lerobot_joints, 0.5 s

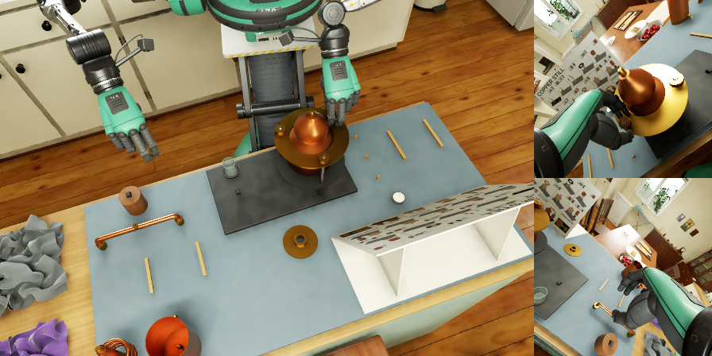R joints 127 86 -111 118 89 -55 13, 477 -298 253, 14 5 -99, 92 37 14, 37, tips 15 21 124, 24 73 125, 6 72 125, -10 40 66, -21 39 59. L joints 127 51 -116 139 66 -77 95, 391 117 189, 1 0 -100, -100 -9 -1, 30, tips 15 -24 125, 24 -69 125, 6 -69 126, -10 -40 66, -21 -39 59. Torso joints 313. Base. Camera 999 -45 929, -52 -1 -85, 9 99 -7
{"right_j1.pos": 126.6, "right_j2.pos": 86.0, "right_j3.pos": -110.8, "right_j4.pos": 118.4, "right_j5.pos": 88.6, "right_j6.pos": -55.3, "right_j7.pos": 12.6, "right_grip.pos": 38, "right_thumb_x.pos": 14.9, "right_thumb_y.pos": 20.8, "right_thumb_z.pos": 124.3, "right_index_x.pos": 23.9, "right_index_y.pos": 72.6, "right_index_z.pos": 125.2, "right_middle_x.pos": 6.3, "right_middle_y.pos": 72.4, "right_middle_z.pos": 124.9, "right_ring_x.pos": -9.6, "right_ring_y.pos": 40.1, "right_ring_z.pos": 66.2, "right_little_x.pos": -21.1, "right_little_y.pos": 39.3, "right_little_z.pos": 59.5, "left_j1.pos": 126.8, "left_j2.pos": 51.5, "left_j3.pos": -115.9, "left_j4.pos": 138.6, "left_j5.pos": 66.0, "left_j6.pos": -76.5, "left_j7.pos": 95.2, "left_grip.pos": 31, "left_thumb_x.pos": 15.5, "left_thumb_y.pos": -24.1, "left_thumb_z.pos": 124.6, "left_index_x.pos": 23.9, "left_index_y.pos": -68.8, "left_index_z.pos": 125.2, "left_middle_x.pos": 6.1, "left_middle_y.pos": -69.3, "left_middle_z.pos": 125.7, "left_ring_x.pos": -9.7, "left_ring_y.pos": -39.6, "left_ring_z.pos": 65.5, "left_little_x.pos": -21.2, "left_little_y.pos": -39.3, "left_little_z.pos": 59.1, "t1.pos": 312.7, "forward.pos": 0.0, "left.pos": 0.0, "turn_left.pos": 0.0}

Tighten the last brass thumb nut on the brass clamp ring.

{"right_j1.pos": 126.7, "right_j2.pos": 86.0, "right_j3.pos": -110.8, "right_j4.pos": 118.4, "right_j5.pos": 88.6, "right_j6.pos": -55.4, "right_j7.pos": 12.5, "right_grip.pos": 38, "right_thumb_x.pos": 15.0, "right_thumb_y.pos": 20.6, "right_thumb_z.pos": 124.0, "right_index_x.pos": 23.5, "right_index_y.pos": 72.5, "right_index_z.pos": 125.9, "right_middle_x.pos": 7.0, "right_middle_y.pos": 72.2, "right_middle_z.pos": 125.3, "right_ring_x.pos": -9.6, "right_ring_y.pos": 40.2, "right_ring_z.pos": 65.9, "right_little_x.pos": -21.4, "right_little_y.pos": 39.7, "right_little_z.pos": 59.1, "left_j1.pos": 125.4, "left_j2.pos": 36.1, "left_j3.pos": -113.3, "left_j4.pos": 129.7, "left_j5.pos": 78.7, "left_j6.pos": -94.9, "left_j7.pos": 129.0, "left_grip.pos": 31, "left_thumb_x.pos": 15.3, "left_thumb_y.pos": -24.2, "left_thumb_z.pos": 124.6, "left_index_x.pos": 23.9, "left_index_y.pos": -69.5, "left_index_z.pos": 125.2, "left_middle_x.pos": 6.0, "left_middle_y.pos": -69.2, "left_middle_z.pos": 125.7, "left_ring_x.pos": -9.7, "left_ring_y.pos": -39.8, "left_ring_z.pos": 66.0, "left_little_x.pos": -21.2, "left_little_y.pos": -39.3, "left_little_z.pos": 59.1, "t1.pos": 312.2, "forward.pos": 0.0, "left.pos": 0.0, "turn_left.pos": 0.0}
